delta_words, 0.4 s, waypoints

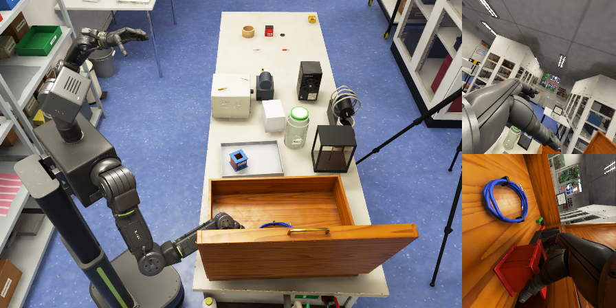R 92 1302 622, 21 84 -50, 98 -18 12, 78, tips 12 -7 104, 20 83 105, 5 84 105, -8 33 56, -18 33 50. L -356 694 1145, 73 18 -66, -67 37 -65, 81, tips 13 10 103, 18 -89 104, 3 -89 105, -11 -90 102, -24 -88 86. Camera 1368, -1 75 66, 100 1 0

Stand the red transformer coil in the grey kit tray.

R right 0 tipaway 0 close 25t500518503i499485501m500488500r500500498l500500498 L away 1
